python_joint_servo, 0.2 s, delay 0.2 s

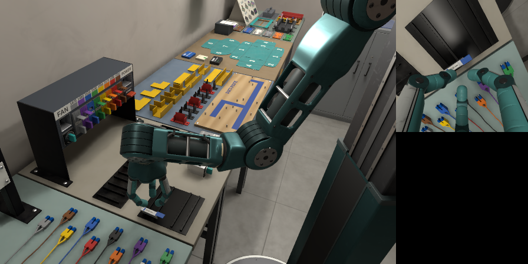R joints -11 17 89 -40 -113 -93, 451 11 85, -6 3 -100, 2 100 2, 22, tips 0 -19 153, 17 10 153, -17 10 153. Torso joints 811. Base. Camera 395 551 684, -8 -81 -58, -100 4 7
arm.servo_j([-0.194, 0.296, 1.551, -0.707, -1.968, -1.624])
arm.gripper.move(0.022)
arm.move_thumb(0.000, -0.019, 0.153)
arm.move_index(0.017, 0.010, 0.153)
arm.move_middle(-0.017, 0.010, 0.153)
torso.move(0.811)
base.move(0.000, 0.000, 0.000)

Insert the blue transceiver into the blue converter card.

arm.servo_j([-0.215, 0.231, 1.560, -0.687, -1.959, -1.538])
arm.move_thumb(0.000, -0.018, 0.153)
